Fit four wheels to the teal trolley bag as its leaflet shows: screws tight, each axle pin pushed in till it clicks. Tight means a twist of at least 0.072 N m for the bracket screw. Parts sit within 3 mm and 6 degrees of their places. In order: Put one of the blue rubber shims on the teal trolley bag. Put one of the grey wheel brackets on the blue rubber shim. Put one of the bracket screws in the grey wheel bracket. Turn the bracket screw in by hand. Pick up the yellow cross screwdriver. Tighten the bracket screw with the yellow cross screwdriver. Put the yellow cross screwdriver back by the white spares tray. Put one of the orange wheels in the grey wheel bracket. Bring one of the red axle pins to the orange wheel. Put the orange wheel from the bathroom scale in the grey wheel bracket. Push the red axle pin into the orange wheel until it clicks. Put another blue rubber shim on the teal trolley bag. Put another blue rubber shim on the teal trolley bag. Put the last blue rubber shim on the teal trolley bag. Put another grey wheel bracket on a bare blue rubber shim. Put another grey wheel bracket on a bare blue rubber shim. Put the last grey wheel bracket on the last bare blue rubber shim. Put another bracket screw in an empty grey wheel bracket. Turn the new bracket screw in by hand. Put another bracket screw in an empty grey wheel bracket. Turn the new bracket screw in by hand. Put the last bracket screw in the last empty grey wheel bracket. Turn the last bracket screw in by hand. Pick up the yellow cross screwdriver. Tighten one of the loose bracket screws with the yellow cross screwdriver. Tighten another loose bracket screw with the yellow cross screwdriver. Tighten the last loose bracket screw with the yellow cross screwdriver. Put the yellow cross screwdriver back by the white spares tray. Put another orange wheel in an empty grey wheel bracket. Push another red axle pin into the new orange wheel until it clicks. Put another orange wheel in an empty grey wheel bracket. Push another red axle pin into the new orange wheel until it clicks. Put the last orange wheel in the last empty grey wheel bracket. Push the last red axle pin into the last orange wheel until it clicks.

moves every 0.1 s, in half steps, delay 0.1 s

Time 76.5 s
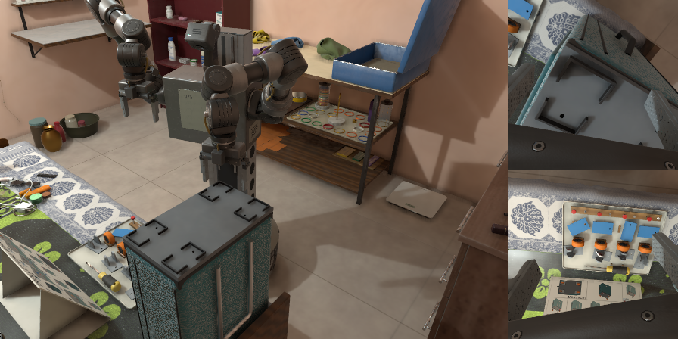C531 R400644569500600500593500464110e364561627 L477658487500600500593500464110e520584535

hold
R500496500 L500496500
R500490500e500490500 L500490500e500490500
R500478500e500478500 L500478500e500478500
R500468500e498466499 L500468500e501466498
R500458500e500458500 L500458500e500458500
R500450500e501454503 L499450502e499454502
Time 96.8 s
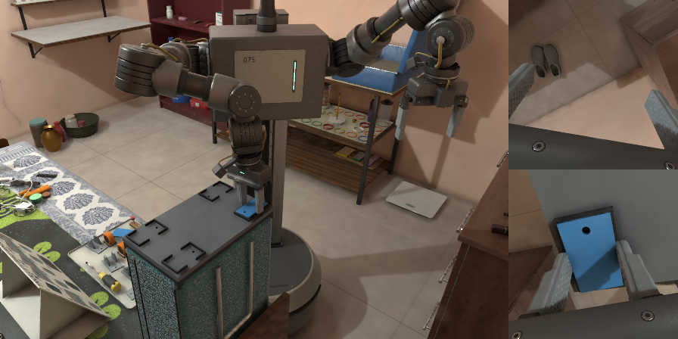C531 R496660461503600497423504564045e436569467 L593602452500600500599500511110e609528513

R500510500509500509500e535486503
R500506500504500505500
hold
R500500500
hold
hold
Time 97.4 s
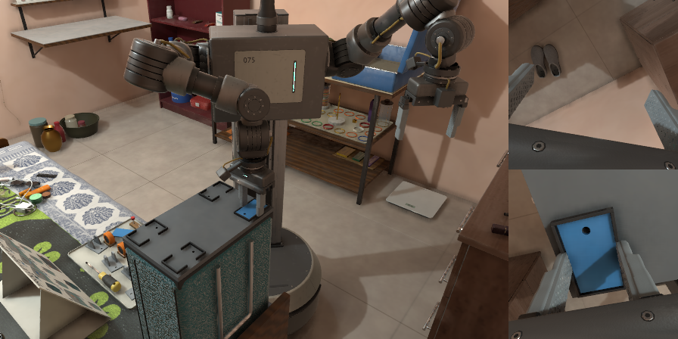C531 R496661461500600500423500564045e440567467 L593602452500600500599500511110e609528513

R500500500500500500511
hold
hold
hold
R500490500
R500472500
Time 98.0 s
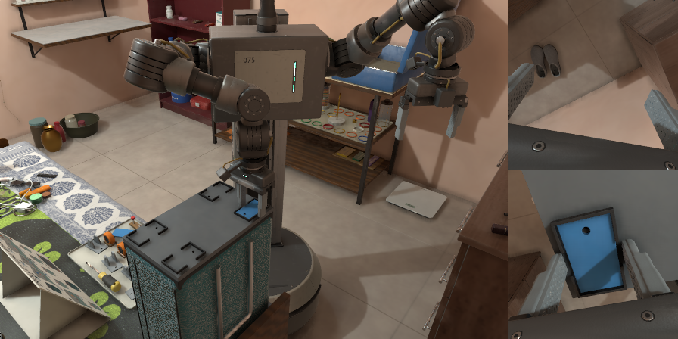C531 R496660461500600500423500564056e440567467 L593602452500600500599500511110e609528513

R483460507
R453460520
R423466534505500498500
R404472539513502493500
R396480542516502491500
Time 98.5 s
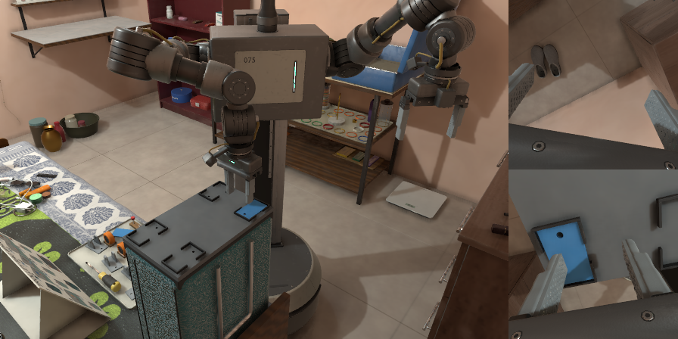C531 R480651468503600505423499564056e425561471 L593602452500600500599500511110e609528513

R393486542515502490500e367502540
R393492542515502490500e371506549
R393498542514502491500e378512555
R393506538513502493500
R392516535512502495500
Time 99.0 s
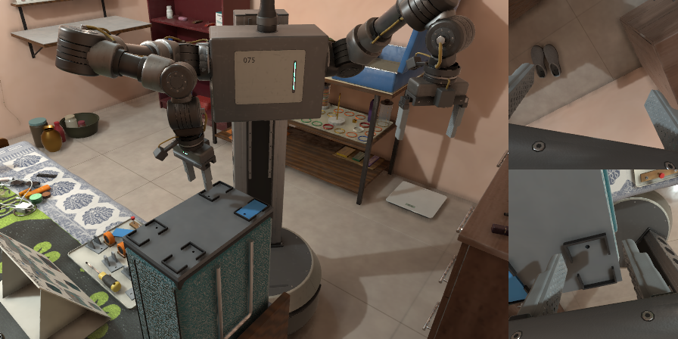C531 R456650477510598514424498565056e392564483 L593602452500600500599500511110e609528513

R393526531512502495500
R394536529509502496500
R400546526506502497500
R405558521505502498500e434542560
R410568515503502499500
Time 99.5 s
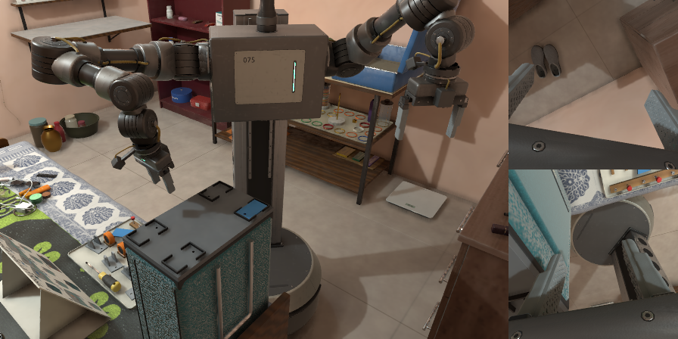C531 R428662484515597522426496567056e370575500 L593602452500600500599500511110e609528513

R417578510502504501500
R426588506
R437594503498502504500
R446602498495502504500
R456604497495502504500
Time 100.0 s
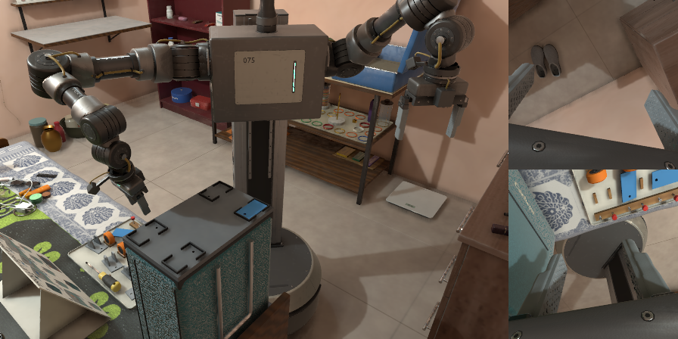C531 R411685485514597521427496568056e363587507 L593602452500600500599500511110e609528513

R463610494494502503500
R471610491493502505500
R475612491490504506500e509558491
R482612488489504508500e515570490
R483612489487502507500e517568489
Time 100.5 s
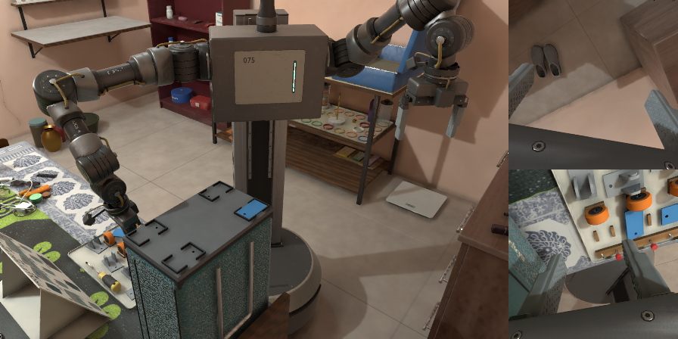C531 R404714483509598515429496570056e365602505 L593602452500600500599500511110e609528513

R491614488486502509500
R492614489484502509500
R497610489484502509500
R498598492484502509500
R502580492486502509500
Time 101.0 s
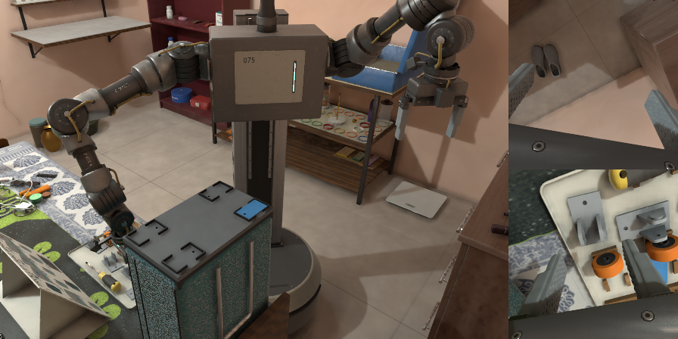C531 R402741481501600503430499571056e372618501 L593602451500600500599500511110e609528513

R503554495490502506500
R503524495
hold
hold
hold
hold
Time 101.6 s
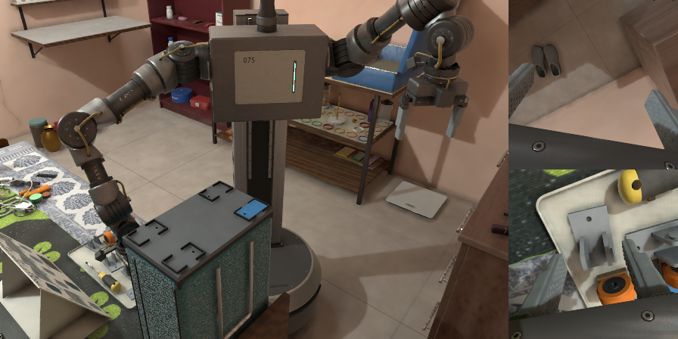C531 R402746480500600500430500572056e375624500 L593602452500600500599500511110e609528513

R504524505e513514493
R507546508497500501500e522530493
R507558508
R504552502
R503540499
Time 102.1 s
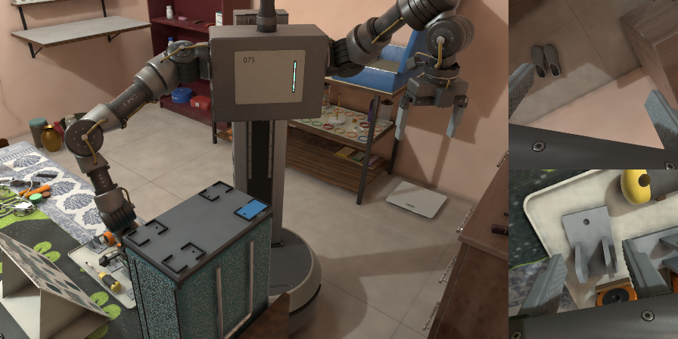C531 R403757482499600499430500572056e380631499 L593602452500600500599500511110e609528513

R498526499
R498512499
R500504500
hold
hold
R500500500500500500460
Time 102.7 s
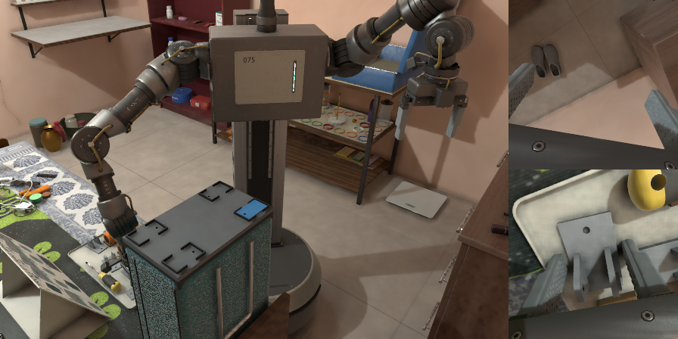C531 R403759481499600499430500572056e382633499 L593602452500600500599500511110e609528513

R500500500500500500460
R500500500500500500460
R500498500500500500460
R500498500500500500490
R500500500500500500490
R500488500500500500490
R500464500
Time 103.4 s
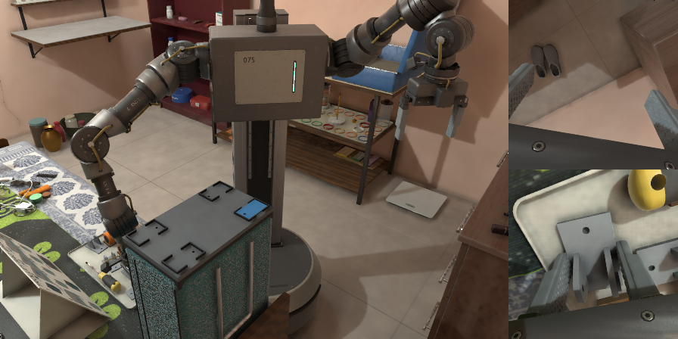C531 R403759481499600499430500572045e381633499 L593602452500600500599500511110e609528513

R499438502
R497422505
R494406506e458434511
R493392505e452420517
R494386506
